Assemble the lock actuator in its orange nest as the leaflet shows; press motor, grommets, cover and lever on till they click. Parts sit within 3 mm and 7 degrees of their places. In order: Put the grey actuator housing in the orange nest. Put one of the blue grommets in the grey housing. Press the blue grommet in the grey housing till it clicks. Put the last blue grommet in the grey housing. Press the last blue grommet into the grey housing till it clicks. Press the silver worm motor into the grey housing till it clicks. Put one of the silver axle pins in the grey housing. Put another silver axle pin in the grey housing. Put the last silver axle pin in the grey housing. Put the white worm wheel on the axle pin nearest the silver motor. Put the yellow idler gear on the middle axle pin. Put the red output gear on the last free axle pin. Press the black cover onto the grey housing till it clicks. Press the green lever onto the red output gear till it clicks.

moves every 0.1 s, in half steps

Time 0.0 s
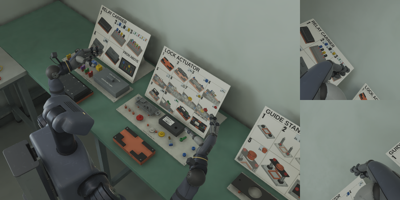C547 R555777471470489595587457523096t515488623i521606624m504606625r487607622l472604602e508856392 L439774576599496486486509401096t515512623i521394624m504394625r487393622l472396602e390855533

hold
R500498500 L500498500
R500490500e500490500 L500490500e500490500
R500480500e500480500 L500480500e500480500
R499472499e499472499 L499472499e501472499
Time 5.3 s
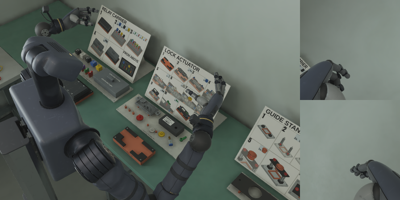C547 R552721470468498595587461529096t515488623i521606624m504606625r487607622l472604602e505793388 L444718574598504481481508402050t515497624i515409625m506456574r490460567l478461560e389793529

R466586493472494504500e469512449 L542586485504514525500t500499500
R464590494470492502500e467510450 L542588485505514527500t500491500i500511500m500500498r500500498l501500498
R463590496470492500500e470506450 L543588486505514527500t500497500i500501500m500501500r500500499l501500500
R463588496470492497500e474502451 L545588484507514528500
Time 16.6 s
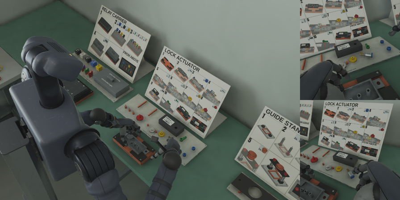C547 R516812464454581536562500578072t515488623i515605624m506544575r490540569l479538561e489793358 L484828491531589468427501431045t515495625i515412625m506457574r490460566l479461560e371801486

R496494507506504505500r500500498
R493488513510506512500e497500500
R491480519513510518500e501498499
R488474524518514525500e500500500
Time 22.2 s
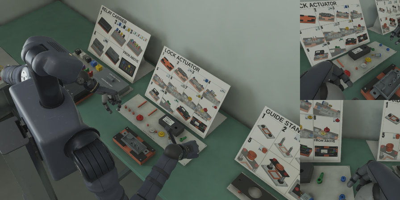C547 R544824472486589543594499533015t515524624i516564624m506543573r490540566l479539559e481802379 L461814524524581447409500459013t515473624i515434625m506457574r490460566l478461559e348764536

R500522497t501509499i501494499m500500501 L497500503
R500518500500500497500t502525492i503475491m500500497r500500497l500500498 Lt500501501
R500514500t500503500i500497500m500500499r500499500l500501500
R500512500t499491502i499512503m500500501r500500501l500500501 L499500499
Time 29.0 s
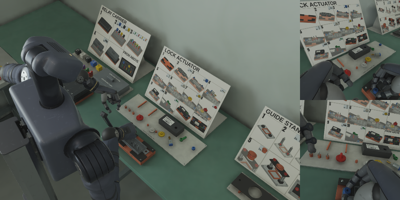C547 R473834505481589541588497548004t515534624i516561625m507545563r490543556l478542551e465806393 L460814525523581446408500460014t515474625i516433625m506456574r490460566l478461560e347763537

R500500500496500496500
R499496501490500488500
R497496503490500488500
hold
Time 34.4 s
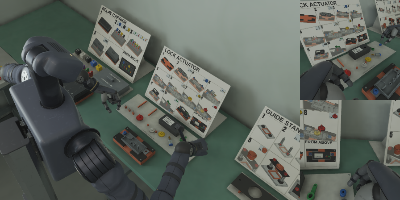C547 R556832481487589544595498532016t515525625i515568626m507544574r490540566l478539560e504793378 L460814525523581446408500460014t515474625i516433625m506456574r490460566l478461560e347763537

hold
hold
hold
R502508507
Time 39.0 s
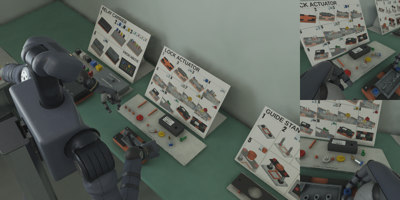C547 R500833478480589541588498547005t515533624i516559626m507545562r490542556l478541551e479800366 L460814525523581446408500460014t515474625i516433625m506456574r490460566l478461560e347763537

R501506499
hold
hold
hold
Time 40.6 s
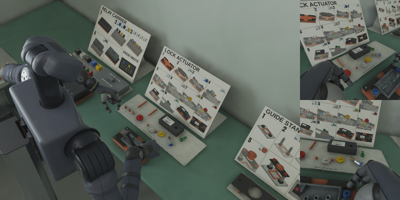C547 R500832478481589542588496547016t515524625i515564625m507545562r490542556l478541551e479800366 L460814525523581446408500460014t515474625i516433625m506456574r490460566l478461560e347763537

R519486509501500496500t500503500r500499504l500499503
R519500509503498497500i500501500m499499508r500497504l501498506
R513510507m499500504r500499505l500499504
R506510503501500499500t500501500r500499504l500500503
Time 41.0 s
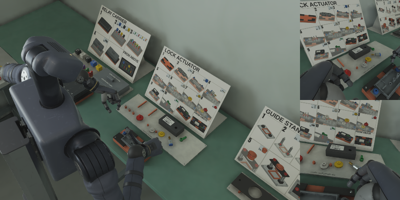C547 R503831480483589543588494548013t515527624i515566625m506544569r490540561l478540555e481800368 L460814525523581446408500460014t515474625i516433625m506456574r490460566l478461560e347763537

R503510500t500501500m500500502r500501503l500500502
R500512500r500500502
R500512500t499501500m500500502r500500502l501500501
Rm500500502l501500501
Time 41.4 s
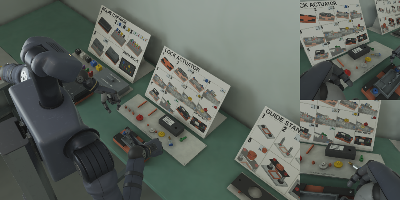C547 R504831480483588543588493548012t516528624i515566625m506543571r490540565l478540558e481799367 L460814525523581446408500460014t515474625i516433625m506456574r490460566l478461560e347763537

R500512503m500500502
Rm500500502
Rt498500500
R500502503t497498500i500501500m500500501 L511502497501502501500t500502500i499497501
R499486501m500500501 L529506489504504501500
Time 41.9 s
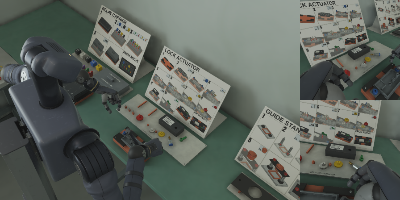C547 R504831480483589543588493548012t516528624i515566625m506543573r490540566l479540559e481800368 L461814525523581446408500460014t515474625i515433625m506456574r490460566l478461560e348764537

R507464496501494501500t497497500l500499501 L554512477510506504500t500502500
R519448482504480507500t500499500 L577514465514508505500i500499500
R531450466507470510500t501500500e595444449 L592516457517510505500
R543458458506468511500e600426437 L598518454519512506500
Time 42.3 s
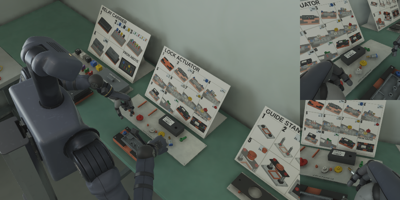C547 R508821476473586542579496561014t514526624i515567625m506543574r490540566l479539560e493794362 L478818517516587454406500467017t515476625i515430626m506456574r490460566l478461560e364780535

R547466453506468514500e593414439 L598518455519512506500
R547472453506468514500e584406442 L596518456519512506500
R540476458506474511500 L593518456519512504500
R533480468503480508500 L593518456519510504500
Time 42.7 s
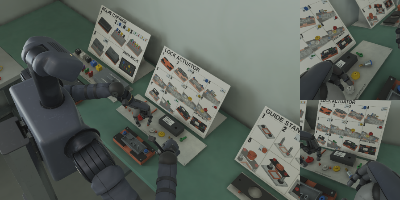C547 R516815466457582538565499576014t515526624i515567625m506543574r490540566l479539560e510775350 L499823508508594466403500476017t515476625i515430626m506456574r490460566l478461560e390792530

R521488478503486506500 L593518453519510504500
R510494490 L595518455520512502500
L591520456520512502500
L585522459517510502500
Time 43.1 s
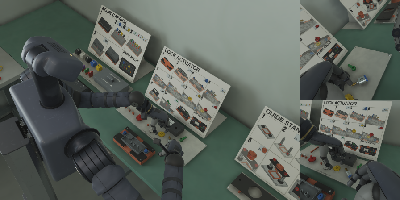C547 R518814464454581537562500579014t515526624i515567625m506543574r490540566l479539560e513770348 L519827498503598479401499485017t515476625i515430626m506456574r490460566l478461560e414795523

L565524468513506501500
L539526482
L515522492501502499500
R499500501
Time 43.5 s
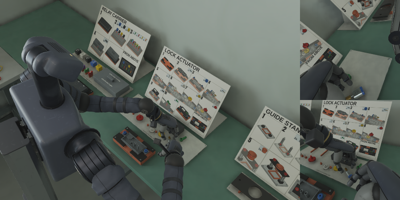C547 R518814464454581537562500579014t515526624i515567625m506543574r490540566l479539560e513770348 L527832495502599483401500488017t515476625i515430626m506456574r490460566l478461560e424794519

L499502501
hold
hold
L504508498
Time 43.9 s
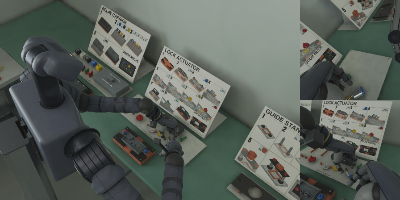C547 R518814464454581537562500579014t515526624i515567625m506543574r490540566l479539560e513770348 L527832495502598483401500488017t515476625i515430626m506456574r490460566l478461560e424794519

L508518497
L508526497
L506526497
L503522497
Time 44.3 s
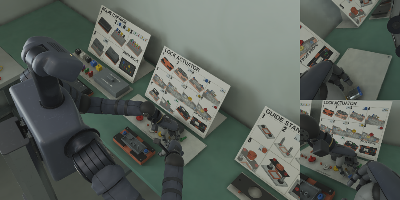C547 R518814464454581537562500578014t515526624i515567625m506543574r490540566l479539560e513770348 L529838494502598483401500488017t515476625i515430626m506456574r490460566l478461560e425795517

L501516499
hold
hold
hold
Lt500494500i500506500
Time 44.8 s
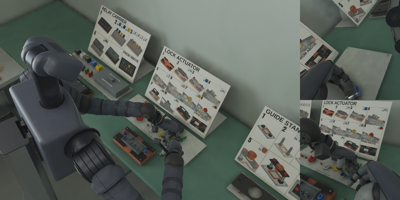C547 R518814464454581537562500579014t515526624i515567625m506543574r490540566l479539560e513770348 L529839494502598483401500488017t515476625i515431626m506456574r490460566l478461560e425795516

L499500501
Lt500494500i500507500
Lt500495500i500507500
Lt500495500i501507500
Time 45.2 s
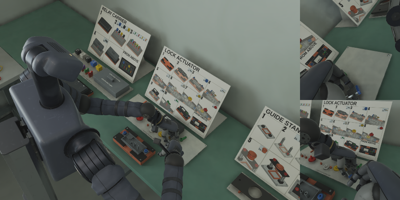C547 R518814464454581537562500578014t515526624i515567625m506543574r490540566l479539560e513770348 L529839494502598483401500488007t515469625i515438626m506456574r490460566l478461560e425795516

Lt500497499i501504499
Lt501492497i502509496m500500498r500500498l501500498
Lt501487496i502513495m500500497r500500497
L499490501t502485495i502514495m500500497r500500497l501500497
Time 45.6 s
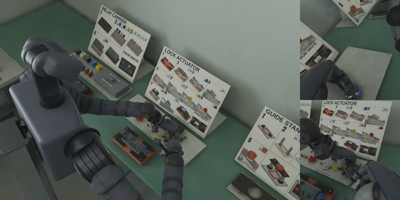C547 R518814464454581537562500578014t515526624i515567625m506543574r490540566l479539560e513770348 L529839494502598483401500488006t515469624i516440625m506456572r490460564l479461558e425795516

L496468502m500500497r500500497
L486458500500516500500m500500497r500500497l501500497
L472466501500546500500m500500497r500500497
L462478505500566500500
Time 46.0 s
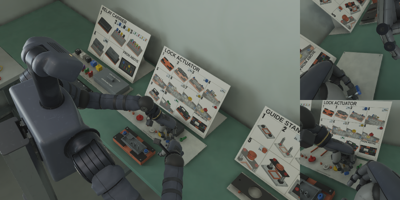C547 R518814464454581537562500579014t515526624i515567625m506543574r490540566l479539560e513770348 L524832494499599483400500509005t515468624i516439625m506456569r490460561l479461555e424793522

L456484508500572500500m500500497r500500497l500500498
L453490506499574501500
L453494503499576501500m500500497r500499497l500500498
L455494504500576500500
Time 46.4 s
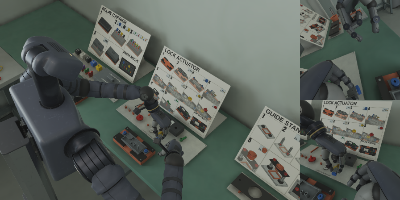C547 R518814464454581537562500578014t515526624i515567625m506543574r490540566l479539560e513770348 L514830496490599487420500560006t515468624i516439625m507456565r490460558l479461553e424785534

L452494504500574500500m500500497l500499499
L452494504499574501500
L453496503499576501500m500499498r499499499l500499499
L453494503499576501500
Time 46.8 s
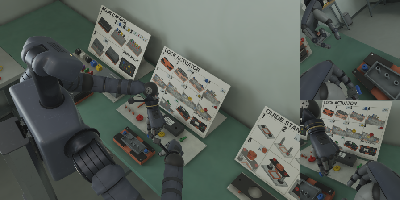C547 R518814464454581537562500578014t515526624i515567625m506543574r490540566l479539560e513770348 L504829497485599494464500593006t515468624i516439625m507455563r490459557l478460552e428780537

L453494503500574503500
L453494503500574503500r500498499l500499499
L451494503500574500500
L451496503500576500500
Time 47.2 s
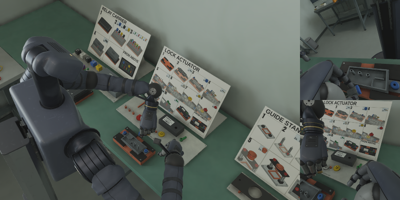C547 R518814464454581537562500578014t515526624i515567625m506543574r490540566l479539560e513770348 L493827498484599503519500598006t515468624i516439625m507455562r490457556l478459551e433777538

L451496503500576503500
L452498502500574503500e526468510
L451502503501574501500e526452525
L456510506501556501500e522456523
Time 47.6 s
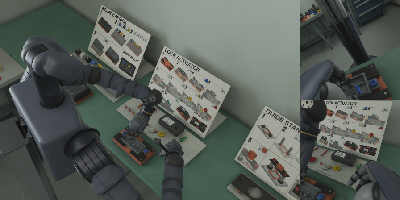C547 R518814464454581537562500578014t515526624i515567625m506543574r490540566l479539560e513770348 L483827499488599512567499574006t515468624i516439625m507455562r490457556l478459551e438770540

L470522502500528503500e507478512
L484522502e500496503
L494512503500500500500
L499504501
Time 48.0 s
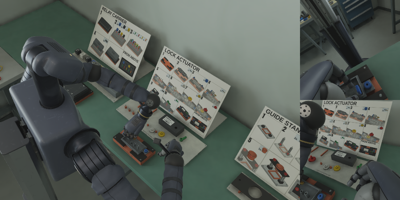C547 R518814464454581537562500579014t515526624i515567625m506543574r490540566l479539560e513770348 L480831500488598513572500570006t515468624i516439625m507455562r490457556l478459551e439768542

hold
hold
L499500499500498500500
L497502497500496500500
L499502499500494500500
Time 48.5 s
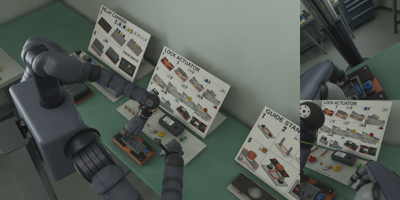C547 R518814464454581537562500579014t515526624i515567625m506543574r490540566l479539560e513770348 L480831499488598512570500571006t515468624i516439625m507455562r490457556l478459551e438768542

L499504499
L500506500
hold
hold
hold
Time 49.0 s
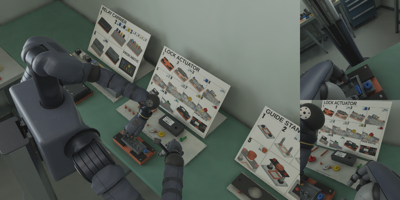C547 R518814464454581537562500578014t515526624i515567625m506543574r490540566l479539560e513770348 L480832499488598512570500572006t515468624i516439625m507455562r490457556l478459551e438768542

L499500499499500499500
L499504499497502500500
L500508500497502500500
L500508500
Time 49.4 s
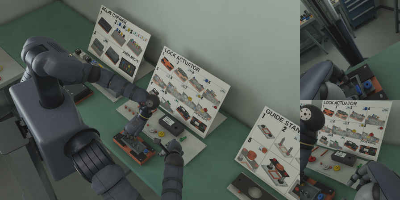C547 R518814464454581537562500578014t515526624i515567625m506543574r490540566l479539560e513770348 L480833499488599511570501571006t516468624i516440625m507455562r490457556l478459551e438769542

L500508500
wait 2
L500504500t501493498i501506498
L500500500t500499500i500499500
Lt500501500i500498500
L499500501t500502500i500497500
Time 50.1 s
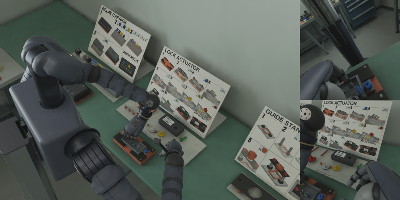C547 R518814464454581537562500579014t515526624i515567625m506543574r490540566l479539560e513770348 L480833499488599511570501571009t516470624i516439625m507455562r490457556l478459551e438769542

Lt500503500i500496500
Lt500504500
L500498500t500502500i499496500m500500501r500500501l500500501
L500494500m500501505r500502504l500501503
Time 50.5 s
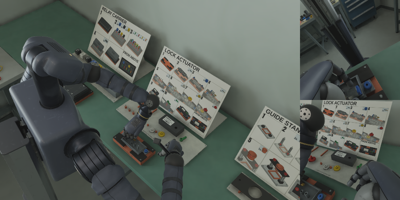C547 R518814464454581537562500578014t515526624i515567625m506543574r490540566l479539560e513770348 L480833499488599511570501571015t515474624i515434625m507455563r490457556l478459551e438769542

L500478503m500502507r500501503l501503504
L500462508500496500500m500502508r500502506l500501504
L501466517501470501500m500500505r500501505l501500502
L501478525502444504500m500499504r500500504l501500502
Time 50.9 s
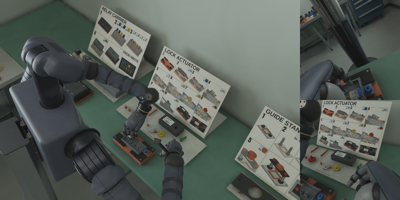C547 R518814464454581537562500578014t515526624i515567625m506543574r490540566l479539560e513770348 L480826502486599510558500581014t515474624i515432625m507457572r490460563l478460556e435767545

L500490533502430507500m500500502r500500502
L501496534500428508500m499500502r500500502l500500502e444496530
L501498534499428507500r500500502l500500502
L500498533497428506500
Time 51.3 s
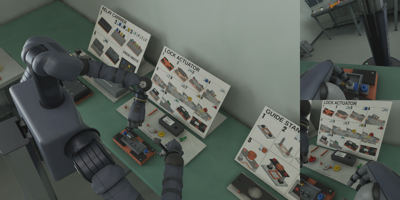C547 R518814464454581537562500578014t515526624i515567625m506543574r490540566l479539560e513770348 L480825509477597499508502600014t515474624i515432625m506457574r490460565l479461558e424767551

L500500533497428506500l500500502
L498502534497428506500
L498502534497428506500
L498502534496428504500
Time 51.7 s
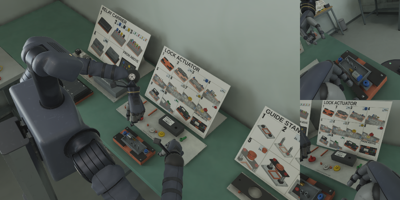C547 R518814464454581537562500579014t515526624i515567625m506543574r490540566l479539560e513770348 L480825515477596484454503589014t515474624i515432625m506457574r490459566l478461560e408767555

L498502534494428503500e424486514
L495502534494428503500e424480511
L495502534494428503500e425480507
L495502531493428502500e428480504
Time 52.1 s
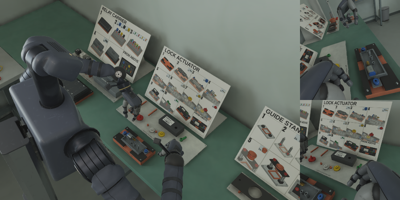C547 R518814464454581537562500579014t515526624i515567625m506543574r490540566l479539560e513770348 L479826522487595470414505552014t515474624i515432625m506457574r490459566l478461560e392763557

L495502531492428500500
L497502533494426500500
L495502531494428500500
L494502527493430499500e446496488
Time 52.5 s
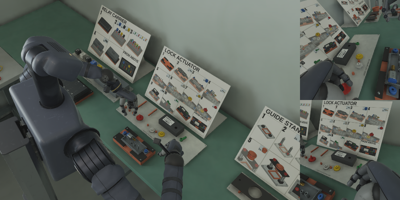C547 R518814464454581537562500579014t515526624i515567625m506543574r490540566l479539560e513770348 L479826528503593464400505506014t515474624i515432625m506457574r490459566l478461560e379758558

L495502526493432496500e444526469
L495502526493432496500e446544455
L497502527496430496500
L498504528496426496500
